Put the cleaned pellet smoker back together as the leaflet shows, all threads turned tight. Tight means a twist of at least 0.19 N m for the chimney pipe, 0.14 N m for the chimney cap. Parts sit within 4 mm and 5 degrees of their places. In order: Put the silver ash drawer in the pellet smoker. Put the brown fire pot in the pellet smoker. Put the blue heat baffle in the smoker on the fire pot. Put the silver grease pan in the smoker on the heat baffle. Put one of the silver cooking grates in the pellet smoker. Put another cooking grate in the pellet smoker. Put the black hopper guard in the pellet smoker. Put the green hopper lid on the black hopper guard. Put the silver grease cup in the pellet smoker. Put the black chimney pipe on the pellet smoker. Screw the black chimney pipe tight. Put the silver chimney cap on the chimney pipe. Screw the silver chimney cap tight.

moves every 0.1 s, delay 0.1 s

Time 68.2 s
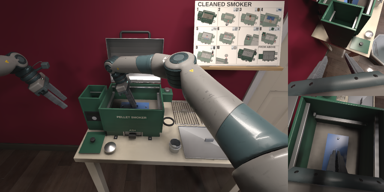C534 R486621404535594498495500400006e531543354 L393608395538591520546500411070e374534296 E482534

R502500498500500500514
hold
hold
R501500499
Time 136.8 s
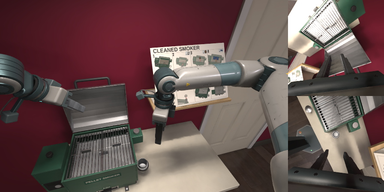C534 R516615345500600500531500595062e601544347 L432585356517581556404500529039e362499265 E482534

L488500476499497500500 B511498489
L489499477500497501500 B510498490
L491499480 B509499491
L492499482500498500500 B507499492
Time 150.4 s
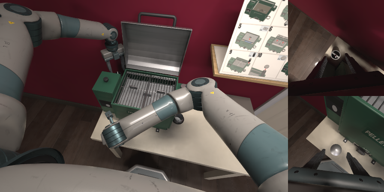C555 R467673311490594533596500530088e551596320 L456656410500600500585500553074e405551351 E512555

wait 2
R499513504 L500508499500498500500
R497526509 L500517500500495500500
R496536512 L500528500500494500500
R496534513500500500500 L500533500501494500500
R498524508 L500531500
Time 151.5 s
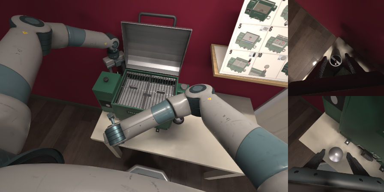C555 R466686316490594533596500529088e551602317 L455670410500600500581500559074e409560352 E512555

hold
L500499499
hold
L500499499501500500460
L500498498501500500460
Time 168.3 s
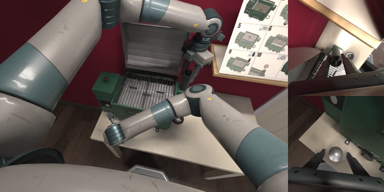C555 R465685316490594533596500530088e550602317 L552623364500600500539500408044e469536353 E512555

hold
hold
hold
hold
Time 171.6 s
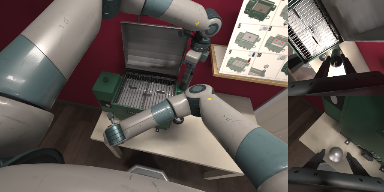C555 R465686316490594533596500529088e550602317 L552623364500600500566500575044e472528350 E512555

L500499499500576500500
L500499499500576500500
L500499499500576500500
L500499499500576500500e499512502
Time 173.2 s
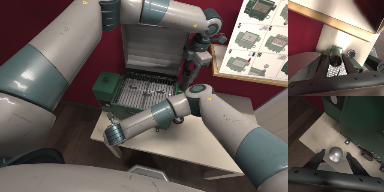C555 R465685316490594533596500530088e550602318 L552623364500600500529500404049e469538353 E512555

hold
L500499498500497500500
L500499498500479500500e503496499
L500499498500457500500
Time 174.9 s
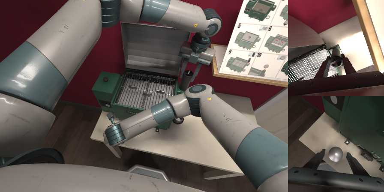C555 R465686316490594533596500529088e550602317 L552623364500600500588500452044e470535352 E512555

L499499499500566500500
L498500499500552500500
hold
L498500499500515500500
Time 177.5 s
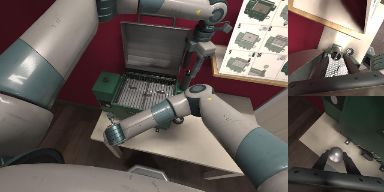C555 R465685316490594532596500530056e550602318 L550611364500600500529500404058e467530352 E512555

R519447499e518468517 L435497504500494500500
R529441498e527465517 L436500508500488500500
R537439498e533463516 L442500510499482501500
R541439498e536462514 L448500510499478501500
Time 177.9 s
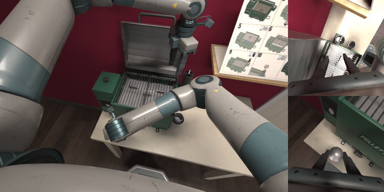C555 R470670315490594532596500530056e555593322 L532609366501600501534500406058e449527355 E512555

R542440498e538460513 L451500510499476501500
R542440500 L453501509500476501500
R542440502 L453502508500476501540e460498496
R543442508 L453501508500476500540e460496494
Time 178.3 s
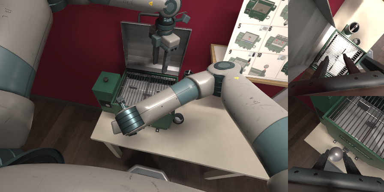C555 R482651315489594532596501530056e566581326 L515609369500600500557500418058e433526355 E512555

R545445513 L454501508500477500540
R547450521 L455501508500479500523
R549454527 L459500508500482501500
R550459533 L466500506500486501500
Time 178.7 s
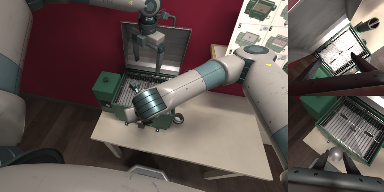C555 R496634319490594532596500530056e581567327 L501610373500600500576500435120e419525353 E512555

R550462537e564462480 L475500504500490501500
R550465540e564465476 L485500502
R549465541
R549466541
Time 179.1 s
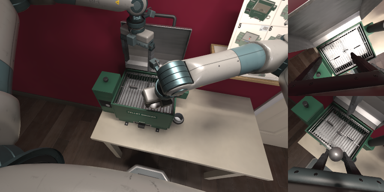C555 R512621330490594532596500530056e601555322 L491610375500600500584500445120e411525351 E512555

R549465540
R550466540
R550467541
R551471542e535482472
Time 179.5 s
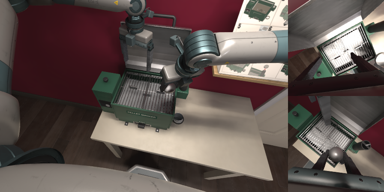C555 R527611343490594532596500530056e618547313 L490610375500600500584500446120e411525351 E512555

R550475542
R546481539
R540487534
R531492527
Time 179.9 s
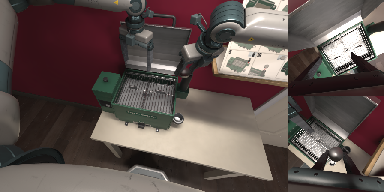C555 R543603357490594532595500530056e628542304 L490610375500600500584500446120e411525351 E512555

R522495519 L499499499
R513497511
hold
hold
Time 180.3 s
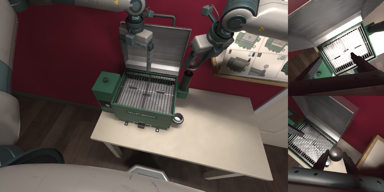C555 R551601364490594532596500530056e632542301 L490610375500600500584500446120e410525350 E512555

hold
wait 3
R498499499
hold
hold
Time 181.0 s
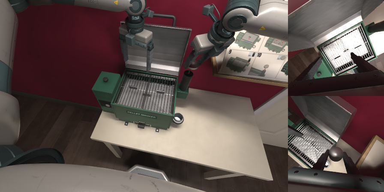C555 R552601365490594532596500529056e632542300 L490610375500600500584500446120e410525350 E512555

hold
hold
R500503499
R501507499
R501510499
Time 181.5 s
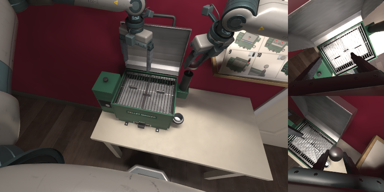C555 R552601365490594532596500529056e632542301 L490610375500600500584500446120e410525350 E512555

R500510499
R500509499
R500508499
hold
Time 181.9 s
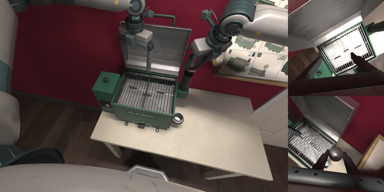C555 R552605365490594532596500529056e632544301 L490610375500600500584500446120e410525350 E512555

R500503498
hold
hold
hold
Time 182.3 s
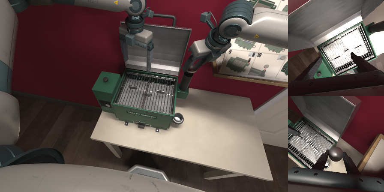C555 R552606365490594533596500529056e632545301 L490610375500600500584500445120e410525350 E512555

R500501499
R500503499
R500505499
R499506499
hold
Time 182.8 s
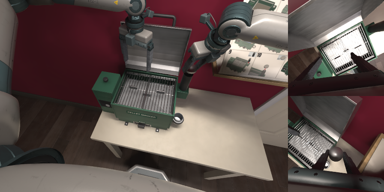C555 R552607365490594533596500530056e632546301 L490610375500600500584500446120e411525350 E512555

R500504499500500500516
hold
hold
hold
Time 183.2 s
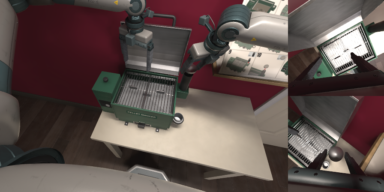C555 R552609365490594532596500530072e632546301 L490610375500600500584500446120e410525351 E512555

hold
R500498498496500499500
R500499498491500497500
R500499499485500495500 L500499499
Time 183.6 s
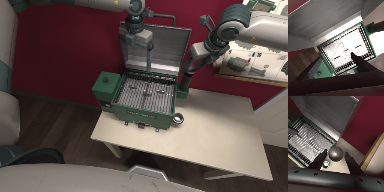C555 R552608365490595531596500530072e632546301 L490610375500600500584500446120e410525351 E512555

R499500499481500494500
R499500498479500493500
R499499497479496493500
R499498497485478493500
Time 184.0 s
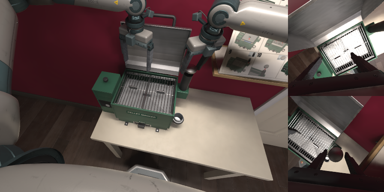C555 R552609364496599511596500530072e625544307 L490610375500600500584500446120e411525350 E512555

R500498498492458495500e483495512
R500499498497441498500
R501499498499433499500
R500499498500430500500
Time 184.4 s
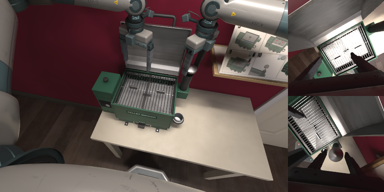C555 R552608364500600500574500567072e619542311 L490610375500600500584500446120e411525350 E512555

R500499499500430500500
R500499499500430500500
R500499499500429500500
R500499499500429500500
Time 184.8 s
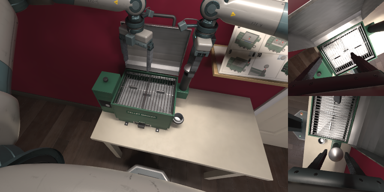C555 R552608364500600500506500600072e619543312 L490610375500600500584500446120e411525350 E512555

R500499499500429500500
R500499499500429500500e500501500
R500499499500429500500
R500499499500429500500
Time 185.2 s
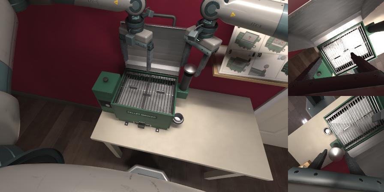C555 R552609364500600500434500575072e619544312 L490610375500600500584500446120e411525350 E512555

R500499499500430500500
R500499499500430500500
R500499499500430500500
R500499499500429500500
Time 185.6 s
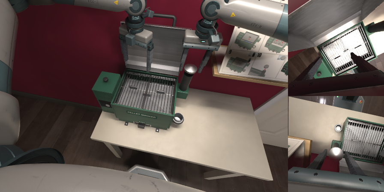C555 R552609364500600500400500508072e619544312 L490610375500600500584500446120e411525350 E512555

R500499498500432500500
R500499498500450500500
hold
hold
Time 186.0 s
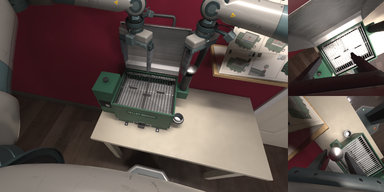C555 R552609364500600500417500444072e619546312 L490610375500600500584500445120e411525350 E512555

hold
hold
R500500499500500500460
R499499499500500500460
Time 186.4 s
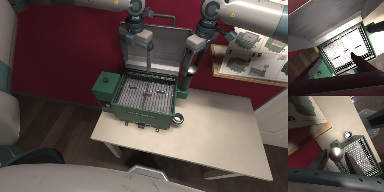C555 R552609364500600500420500440072e619546312 L490610375500600500584500445120e411525350 E512555

R499499499500500500460
R500499499500500500490
R500499499500504500490
R500499499500523500490e500498500
R500499499500546500500
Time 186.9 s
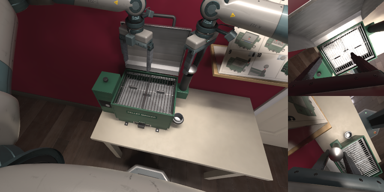C555 R552609364500600500420500440056e619546312 L490610375500600500584500446120e411525350 E512555

R500500499500564500500
R500500499500572500500
R500500499500575500500
R500500499500575500500e498497501
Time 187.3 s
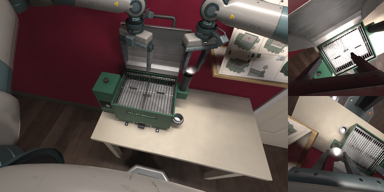C555 R552610364500600500400500493056e619546312 L490611375500600500584500446120e411525351 E512555

R500500499500576500500
R500500499500576500500
R500500499500576500500
R500500499500576500500
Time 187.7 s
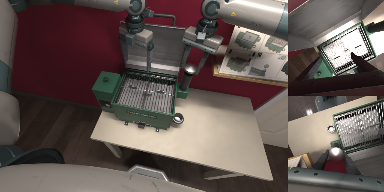C555 R552608364500600500427500569056e619543312 L490610375500600500584500445120e411525350 E512555

R500500499500576500500
R500500499500576500500
R500500499500577500500
R500500499500577500500e497497502
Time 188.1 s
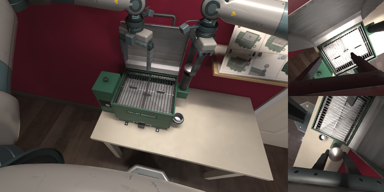C555 R552608364500600500502500600056e619543312 L490610375500600500584500446120e411525350 E512555

R500500499500576500500
R500500499500576500500
R500500499500576500500
R500500499500576500500
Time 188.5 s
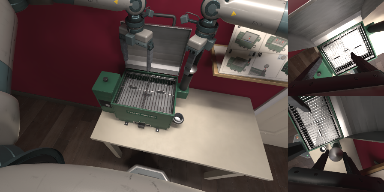C555 R552608364500600500575500566056e619542312 L490610375500600500584500446120e411525350 E512555

R500500499500576500500
R500500499500576500500
R500500499500577500500e497496502
R500500499500577500500
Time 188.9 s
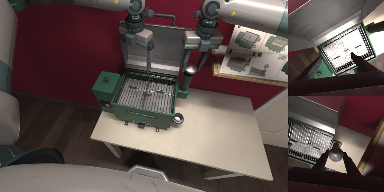C555 R552608364500600500599500488056e619541312 L490610375500600500584500446120e411525350 E512555

R500500499500576500500
R500500499500572500500
R500500499500553500500
R500500499500531500500
